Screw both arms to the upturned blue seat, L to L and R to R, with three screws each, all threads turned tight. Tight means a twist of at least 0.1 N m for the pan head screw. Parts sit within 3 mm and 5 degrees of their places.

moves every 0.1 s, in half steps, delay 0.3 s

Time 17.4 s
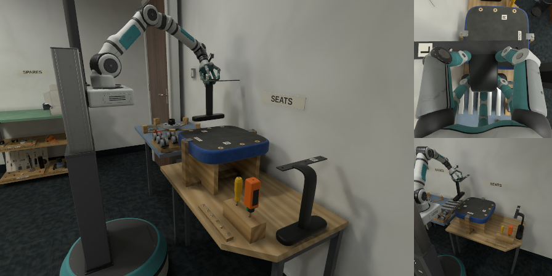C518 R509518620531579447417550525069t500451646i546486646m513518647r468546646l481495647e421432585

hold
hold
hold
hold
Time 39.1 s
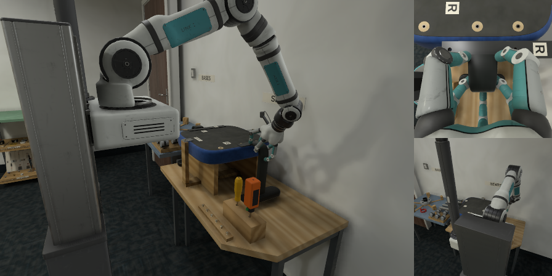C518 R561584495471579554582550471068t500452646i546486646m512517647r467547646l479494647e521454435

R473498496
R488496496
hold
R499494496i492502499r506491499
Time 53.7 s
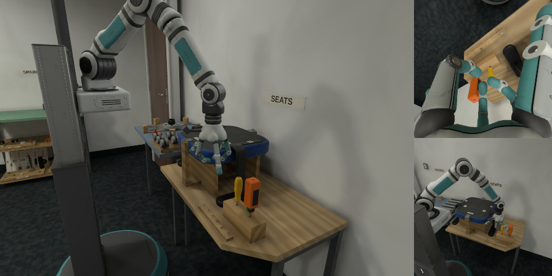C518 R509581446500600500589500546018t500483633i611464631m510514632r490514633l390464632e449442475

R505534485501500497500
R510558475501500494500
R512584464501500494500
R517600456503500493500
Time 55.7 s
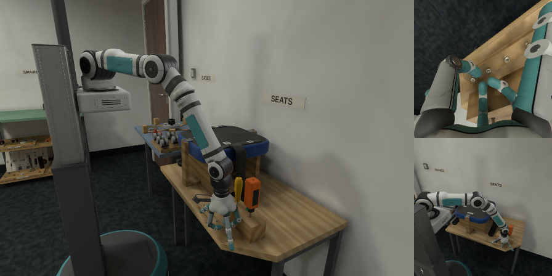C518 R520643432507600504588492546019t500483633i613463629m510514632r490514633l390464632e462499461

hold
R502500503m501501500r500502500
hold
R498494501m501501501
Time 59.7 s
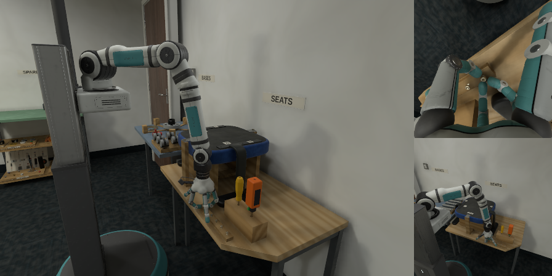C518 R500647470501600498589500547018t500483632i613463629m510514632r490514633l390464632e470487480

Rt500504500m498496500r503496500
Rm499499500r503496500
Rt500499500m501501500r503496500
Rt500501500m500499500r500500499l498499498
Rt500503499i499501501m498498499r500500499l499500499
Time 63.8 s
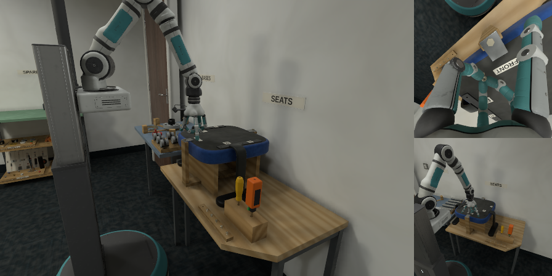C518 R487576528502600496589501546006t500489631i600467640m507510632r495508632l411471645e437425520

R479502628
R481504620
R484512596
R488518570
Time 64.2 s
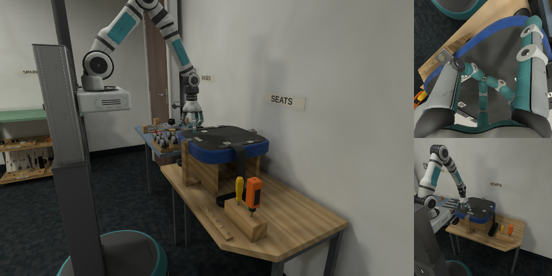C518 R483576553502600496589501546006t500489631i600467640m507510632r495508632l411471645e435426531

R493524540
R497524521
R497516507
R497504499
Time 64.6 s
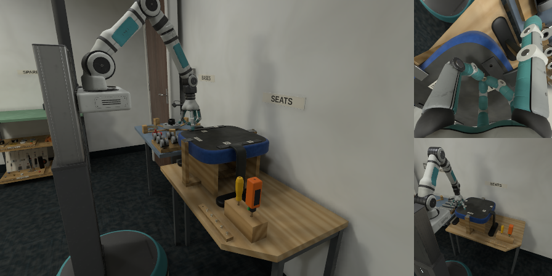C518 R480578574502600496589500546006t500489631i600467640m507510632r495508632l411471645e434431542

hold
hold
Rm497494495r500498500
hold
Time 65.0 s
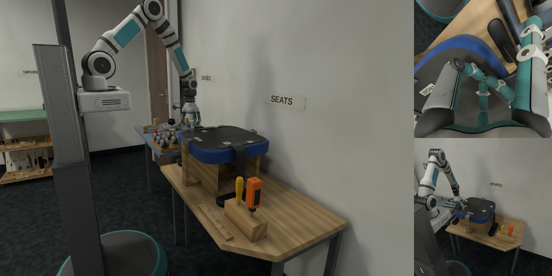C518 R479582577502600496589500546006t500489631i600467640m507510632r495508632l411471645e435434545

R501498497
R501498494
hold
hold
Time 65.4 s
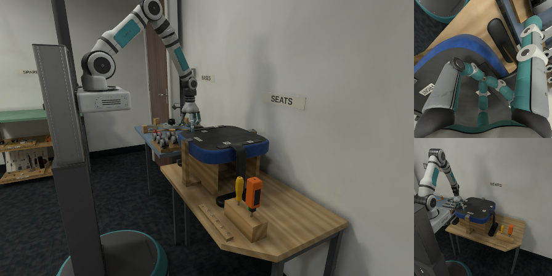C518 R479582577502600496589500546006t500489631i600467640m507509632r495508632l411471645e435434545

hold
R501502497
R501506497
R499506498
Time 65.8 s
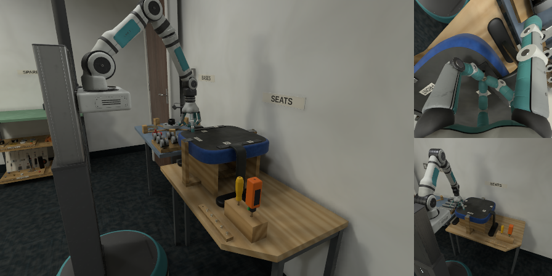C518 R480582577502600496589500546006t500489632i600467640m507509632r495508632l411471645e435433545

R499506498
R501504497
R502504496
R501502497t501504498m496494494r500499500
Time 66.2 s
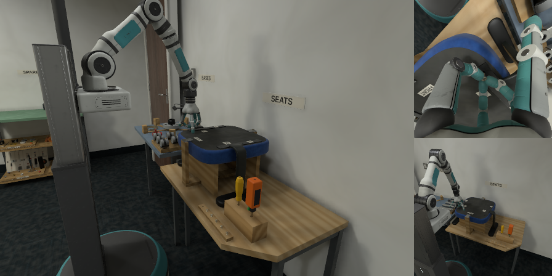C518 R480583577502600496589500546006t500489632i600467640m507509632r495508632l411471645e436434545

R499502498
hold
hold
hold
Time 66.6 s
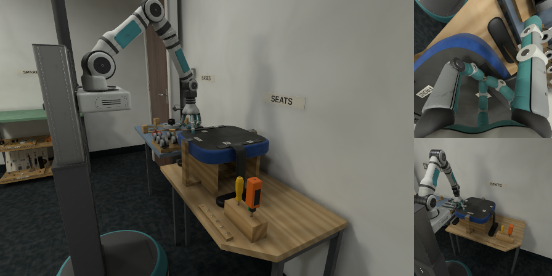C518 R480584577502600496589500546006t500489632i600467640m507509632r495508632l411471645e437435546

R496498498
R493500497
R496502498
R498504497
hold
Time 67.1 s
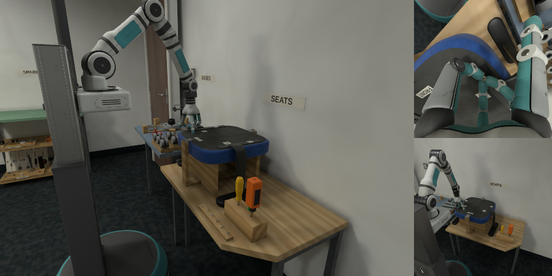C518 R480585577502600496589500546006t500489632i600467640m507509632r495508632l411471645e436435546

R501502497
hold
R499500498
hold
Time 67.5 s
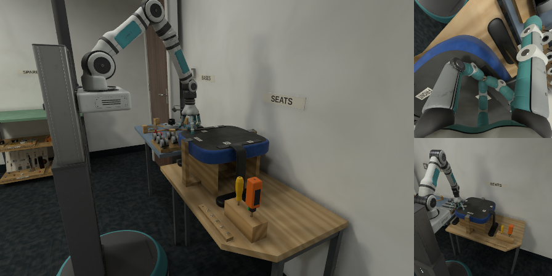C518 R479586577502600496589500547006t500489632i600467640m507509632r495508632l411471645e437436546

Rt501505496r499500501
Rt501504497m497495496
Rt500501499m499498498r500500501
Rt500499500m501500500r500500499
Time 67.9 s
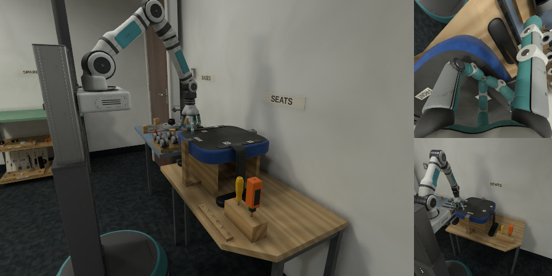C518 R479586577502600496589500547006t500489632i600467640m507509632r495508632l410471645e437436547

Rm501501500r500500499
Rt500499500r500501499
Rt500499500m501501500r499501500
Rt500497500m502502500r498503500
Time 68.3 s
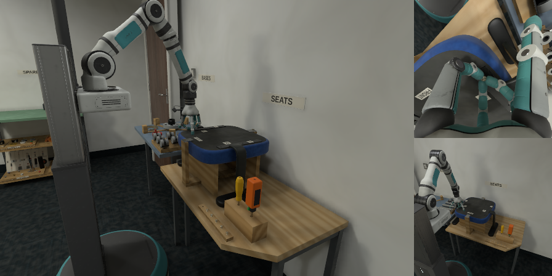C518 R479586577502600496589500547008t500488633i600467640m508510632r494508632l410471645e437436547

Rt500496500m502503500r498503500
Rm501502500r498503500
hold
hold
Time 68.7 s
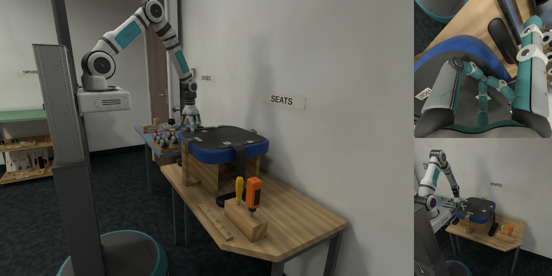C518 R479586577502600496589500547011t500486633i600467640m509511632r493510632l410471645e437436547

hold
R499484496
R499470496
R501458487i504499497l493498497
R504456473i506498495r499501500l487496492
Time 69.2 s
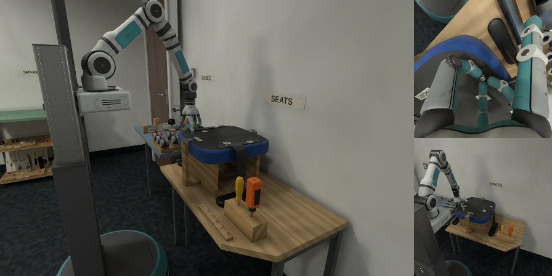C518 R479586577502600496589500547017t500483633i600467640m510513632r491513632l410471645e437436547

R509468449i506498495l485495490
R514484422i508497493m500501500r499501501l487496491
R519494394i508498493l491497493
R523498375i506498495l493497495
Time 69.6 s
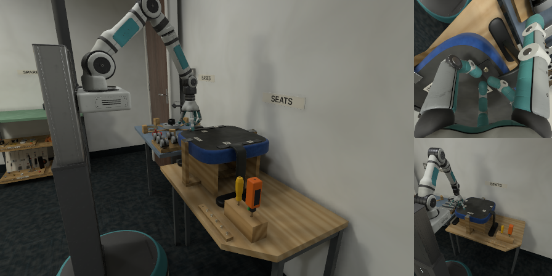C518 R480578575502600497589500547017t500483633i603467638m510513632r491513632l405469642e434431542

R523498368l495498495
R523496368
R526496368l498499498
R525498367500500500500
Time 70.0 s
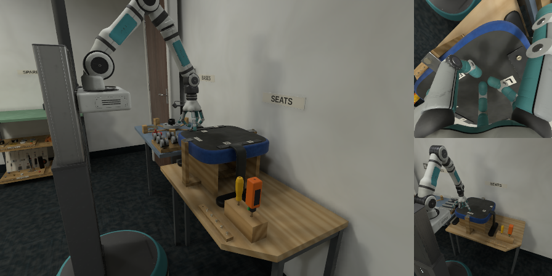C518 R484576554502600497589500546019t500483633i611464630m510514632r490514633l391465632e435427531

R523498368
R523498368
R526496368
R526498368
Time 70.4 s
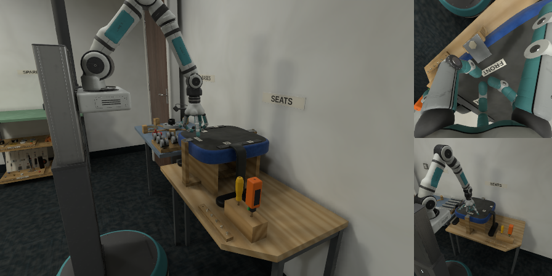C518 R489576526501600498588500547019t500483633i613463629m510514632r490514633l387463629e438425517

R526498368
R523498368
R524502372
R522512380
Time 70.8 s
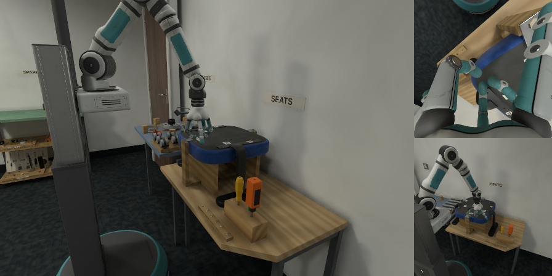C518 R495576495501600498588500547019t500483633i613463629m510514632r490514633l387463629e441427499

R519532401
R515556424
R509584451
R505606475
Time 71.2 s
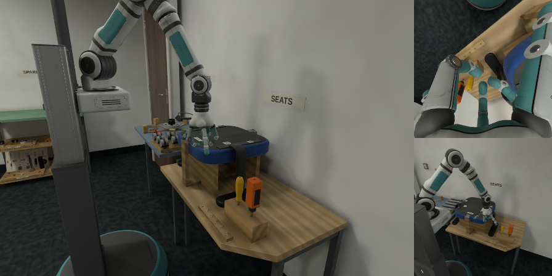C518 R499577471501600498588500547019t500483633i613463629m510514632r490514633l387463629e443430489

R502622492
R499628498
R502624503
R506614506
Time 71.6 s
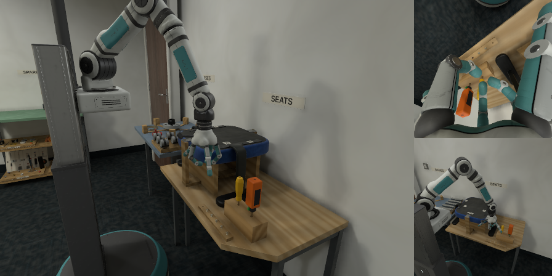C518 R501594459501600498588500547019t500483633i613463629m510514632r490514633l387463629e452443480

R507604507
R508592509
R510566508
R506540506
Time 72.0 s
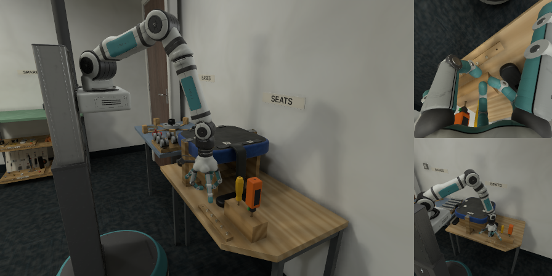C518 R503623459501600497589500546019t500483633i613463629m510514632r490514633l387463629e465470475

R501516502
hold
hold
hold
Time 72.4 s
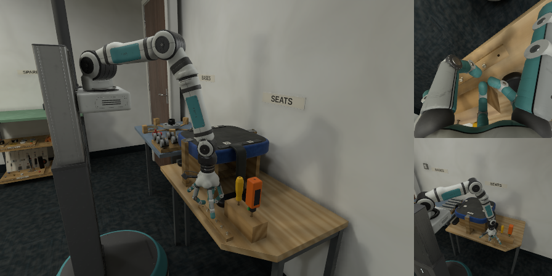C518 R505636461501600497589500547019t500483633i613463629m510514632r490514633l387463629e467480476

hold
R497498502
R495498503
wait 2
R498498501
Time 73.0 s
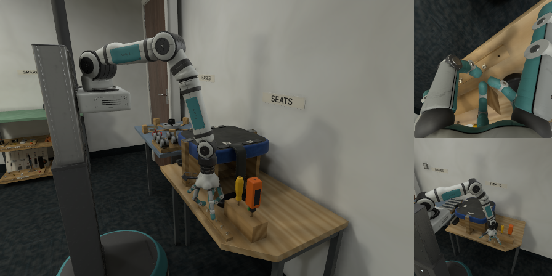C518 R504636461501600497589500547019t500483633i613463629m510514632r490514633l387463629e467479476

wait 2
R498506501
R498516501
R498528501
R499534498
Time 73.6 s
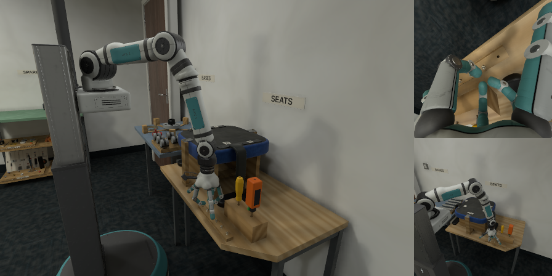C518 R504637461501600497589500547019t500483633i613463629m510514632r490514633l387463629e468480476

R497532499
R497522499
R498514501
R498512501
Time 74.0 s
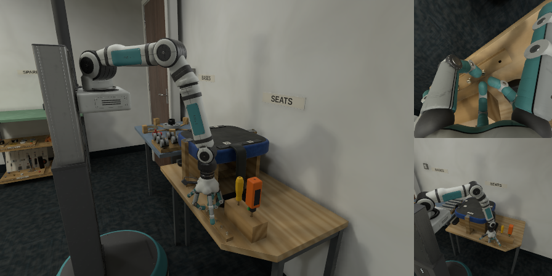C518 R504644461501600497589500547019t500483633i613463629m510514632r490514633l387463629e468486475

hold
hold
hold
Rt500503500m498498501r502497500
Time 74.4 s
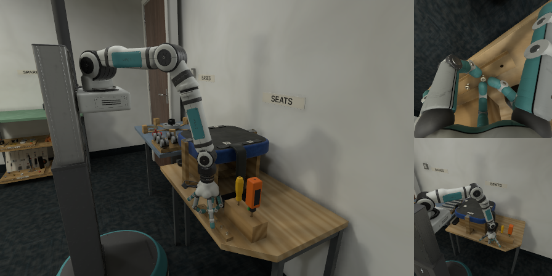C518 R504647461501600497589500547018t500483632i613463629m510514632r490514633l387463629e469489475

Rt500505500m498497501r503496500
Rm497496500r503496500
Rt500505500m497496500r503496500
Rt500505500m497496500r503496500
Rt500500499m500499500r501500500
Rt500502498m499498498r501499498l501501502
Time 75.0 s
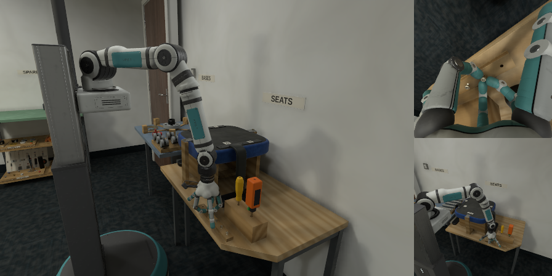C518 R504647461501600497589500547010t500488632i613463629m508511632r492510633l387463629e469489475

Rt500504496i497501503m498497496r502497496l505502504
Rt500505496i493502506m497496496r503496496l506502505
Ri493502506l508503507
Ri493502505r503497498l505502504
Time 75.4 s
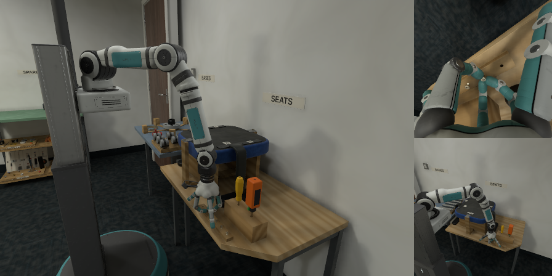C518 R504647461501600497589500547008t500488633i613463629m507510633r493509633l387463629e469489475

Ri494502505l503501502
Ri494502504m498496498l502501501
Ri494502504
hold
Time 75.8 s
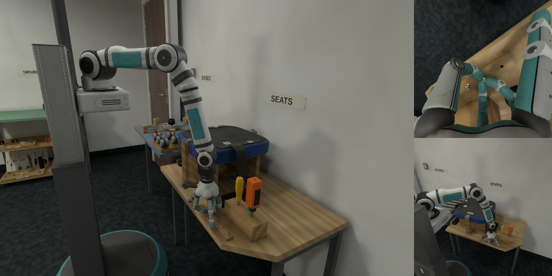C518 R504647461501600497589500547006t500489632i604466637m507510632r494508632l399467639e469489475

R497496499i495502503l497499498
R497492499
R498486501i495502503
R500482500
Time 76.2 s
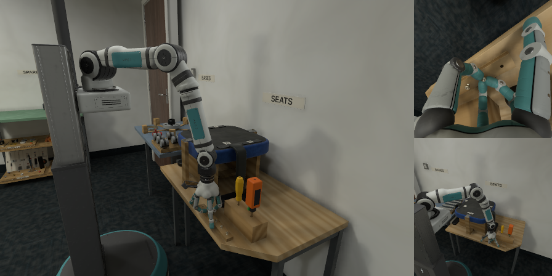C518 R504647461501600497589500547006t500489632i598468641m507510632r494508632l404469643e469489475

R499476498
R497468499
R494446499i499500500m497496496
R489422498
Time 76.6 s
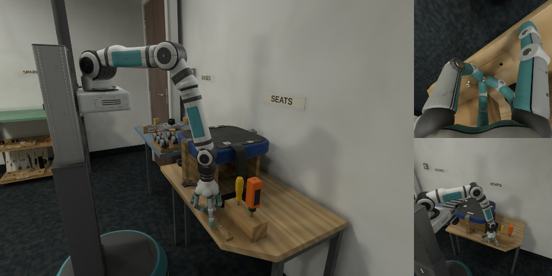C518 R504645461501600497589500547006t500489632i593470644m507510632r494508632l403469642e468487475

R487396494i499500500
R485376495i497501501
R489364498
R493360500
